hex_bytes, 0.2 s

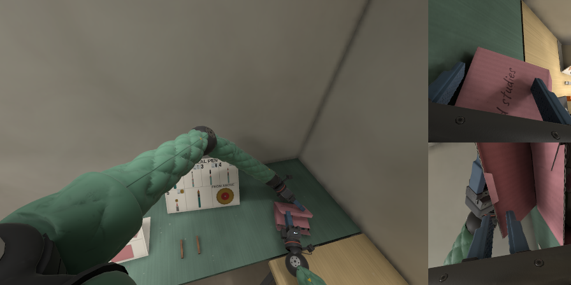R 366 814 406, 14 -3 99, 0 100 3, 19. L 457 846 478, 71 53 -47, -3 -64 -77, 92. Base. Camera 910, 0 64 77, 100 1 0

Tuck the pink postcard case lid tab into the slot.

813803652800800800A6D7FA7F6808800800800295800800800
